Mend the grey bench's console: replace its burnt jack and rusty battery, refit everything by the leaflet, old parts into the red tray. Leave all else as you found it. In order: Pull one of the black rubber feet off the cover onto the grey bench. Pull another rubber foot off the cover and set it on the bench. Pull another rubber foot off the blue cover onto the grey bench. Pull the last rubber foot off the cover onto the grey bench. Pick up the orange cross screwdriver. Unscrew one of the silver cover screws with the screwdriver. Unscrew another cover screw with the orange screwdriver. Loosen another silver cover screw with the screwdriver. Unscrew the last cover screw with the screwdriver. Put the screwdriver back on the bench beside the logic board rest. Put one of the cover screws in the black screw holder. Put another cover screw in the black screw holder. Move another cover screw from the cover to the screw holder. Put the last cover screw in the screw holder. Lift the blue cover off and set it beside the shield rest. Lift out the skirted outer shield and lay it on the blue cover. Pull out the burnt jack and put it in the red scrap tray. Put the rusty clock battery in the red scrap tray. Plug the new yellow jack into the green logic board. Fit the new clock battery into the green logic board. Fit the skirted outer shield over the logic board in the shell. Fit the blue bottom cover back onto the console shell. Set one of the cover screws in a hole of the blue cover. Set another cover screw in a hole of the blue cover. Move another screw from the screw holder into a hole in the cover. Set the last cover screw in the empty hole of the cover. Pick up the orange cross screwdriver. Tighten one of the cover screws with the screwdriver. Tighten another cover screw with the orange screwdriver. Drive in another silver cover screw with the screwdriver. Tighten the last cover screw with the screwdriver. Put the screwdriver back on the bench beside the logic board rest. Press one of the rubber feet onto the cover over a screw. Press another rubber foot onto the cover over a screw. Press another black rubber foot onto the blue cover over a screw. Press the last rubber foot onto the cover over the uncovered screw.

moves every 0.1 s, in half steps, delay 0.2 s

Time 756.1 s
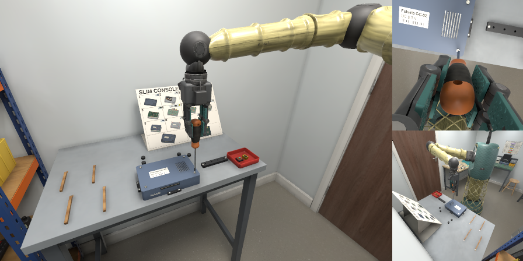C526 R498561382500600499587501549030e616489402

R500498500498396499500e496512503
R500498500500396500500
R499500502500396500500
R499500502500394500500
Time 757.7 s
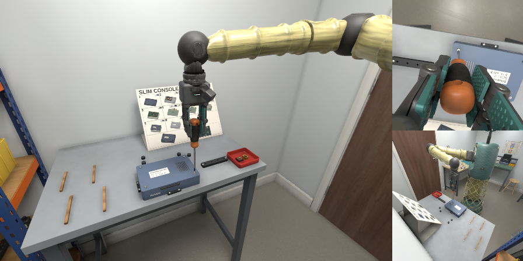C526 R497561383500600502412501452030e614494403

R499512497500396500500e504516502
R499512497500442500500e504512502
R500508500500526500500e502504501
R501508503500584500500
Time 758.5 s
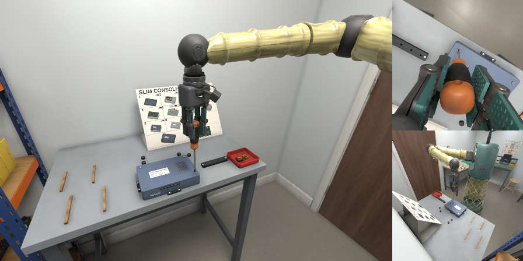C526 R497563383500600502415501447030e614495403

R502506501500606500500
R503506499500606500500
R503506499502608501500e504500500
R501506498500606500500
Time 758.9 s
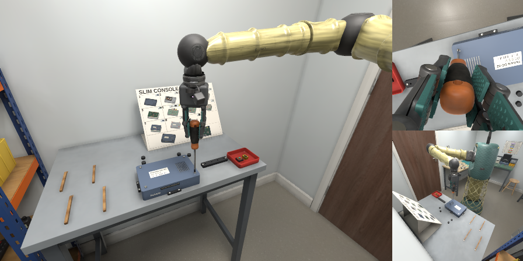C526 R498563383501600501405501530030e614493403

R501506498500606500500
R501506498500606500500
R502506496502606501500e504502500
R502506496502608501500
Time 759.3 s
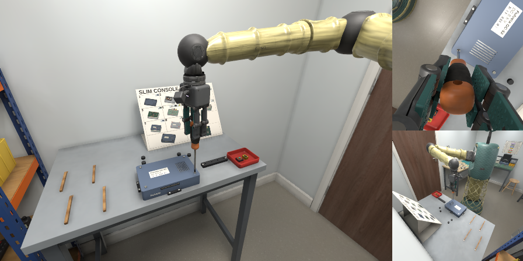C526 R498563383502600500453501588030e614492403

R501506498500608500500
R501506498500606500500
R499506497502606501500e503500499
R499506497502608501500
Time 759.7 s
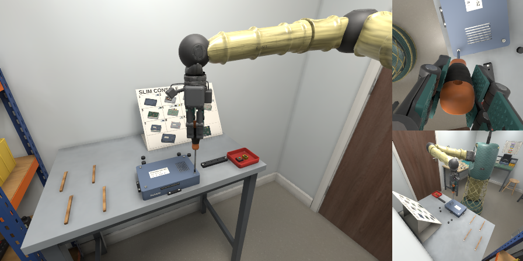C526 R498563382501600499528501596030e615491403

R499506497502608501500
R499506497502606501500
R499506497502606501500e498498499
R498506499500606500500
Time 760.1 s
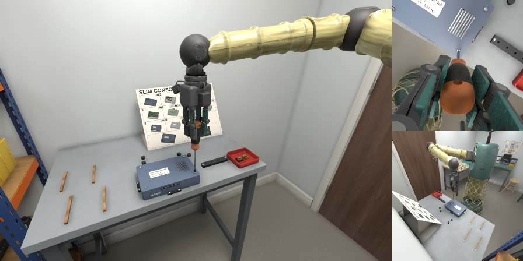C526 R498563382499600499588501548030e615490402

R497506501500606500500
R497506501500606500500
R498506499501608498500e496496500
R498506499501598498500
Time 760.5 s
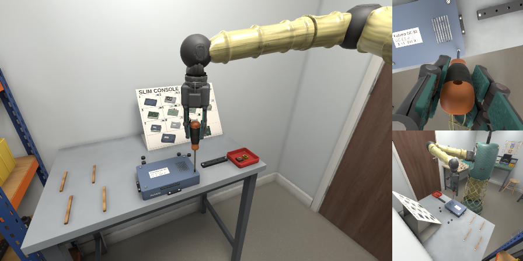C526 R498563382498600499596501473030e615488402

R498506499501558498500
R500506500500522500500
hold
hold
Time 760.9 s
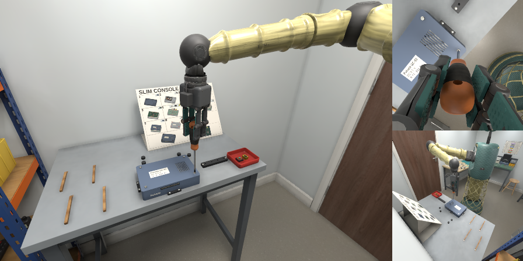C526 R497563381498600500575501434030e615488402

R500498500501480498500
R500490500498456499500
R503488499498430499500
R503492499500410500500e504510502
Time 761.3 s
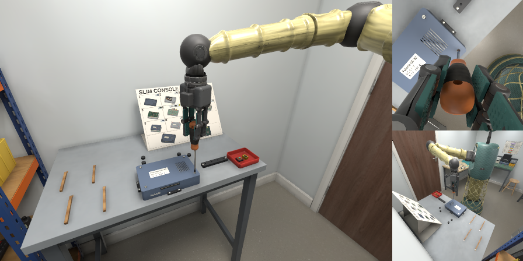C526 R497563382498600500581501442030e615488402

R503496499502402501500e499514502
R500500500500400500500
R501500498500400500500
R501498498500400500500
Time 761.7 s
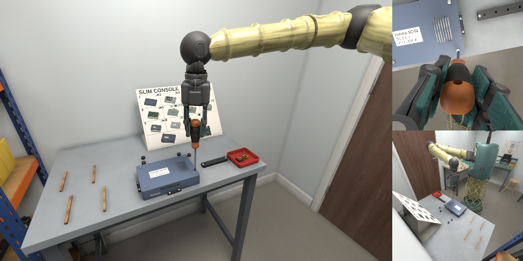C526 R498561382499600499599501513030e616489402

R502498501500400500500e499510502
R501498503500398500500
R501500503500396500500
R500500500498394499500e495510502
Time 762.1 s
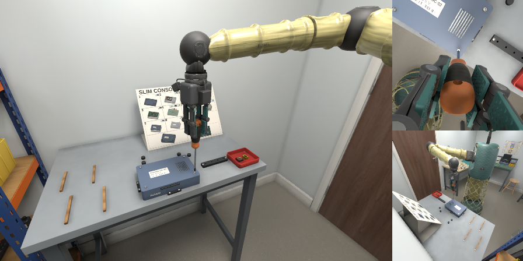C526 R498561382500600499564501577030e616491403

R498500499499396497500
R497500501500396500500
R499498502500396500500
R500498500500396500500e499508502
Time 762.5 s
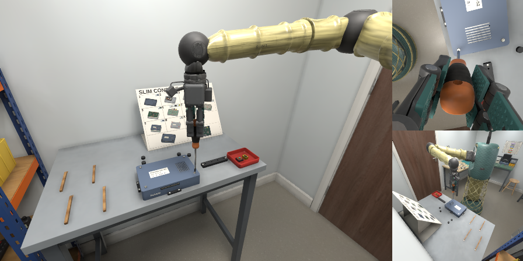C526 R498561383501600499491501600030e615492403

R498498499500396500500
R497500501500396500500
R496498500500394500500
R496498498500394500500e499510502
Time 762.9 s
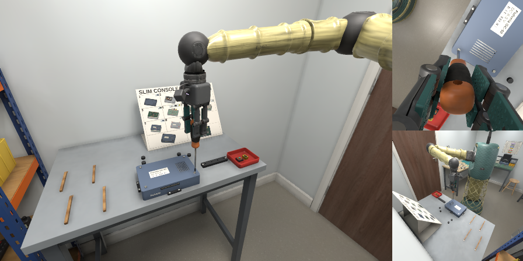C526 R498561383501600501423501564030e615493403

R496498498500394500500
R498500499498396499500
R497500496498396499500
R497500496500396500500e502508501
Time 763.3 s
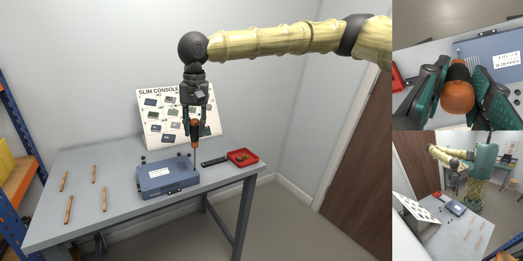C526 R497561383501600501400501501030e614494403

R497500496500396500500
R499506497500396500500
R499512497500396500500e504512502
R499512497500434500500
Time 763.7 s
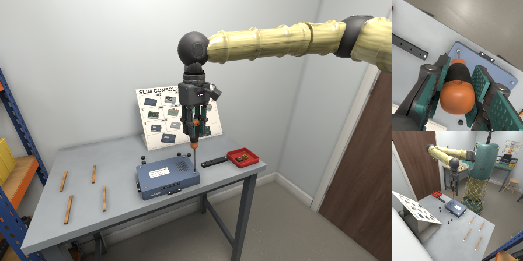C526 R497562383500600501435501424030e615495403

R500508500500516500500
R500508500500580500500
R500508500500604500500
R502508501500606500500e500500500
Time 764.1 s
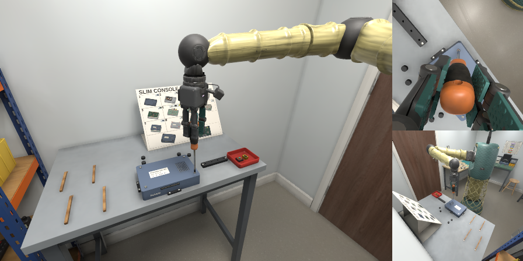C526 R497563383500600502436501423030e614496404

R502508501500606500500e502504501
R502508501500608500500e502504501
R502508501500608500500
R502508501500606500500
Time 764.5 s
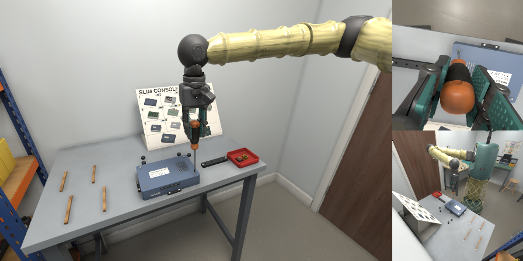C526 R497563383501600502400501490030e614495403

R503508499500606500500
R503508499500608500500
R503508499500606500500e504502500
R501508498500608500500e502506501
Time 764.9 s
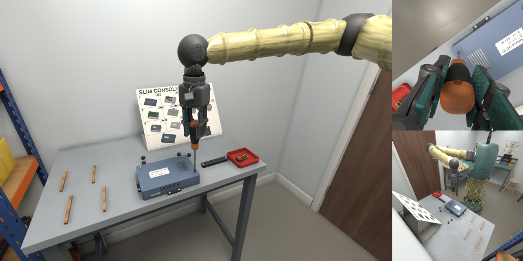C526 R498563383501600501422501562030e614494403

R502508496500608500500
R502508496500606500500
R502508496500606500500
R501508498500608500500e503500499
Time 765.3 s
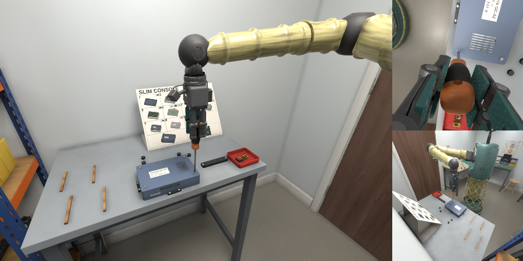C526 R498563383501600500479501598030e615494403

R499506497500608500500e504502500
R499508497500606500500
R499508497500606500500
R499508497502606501500
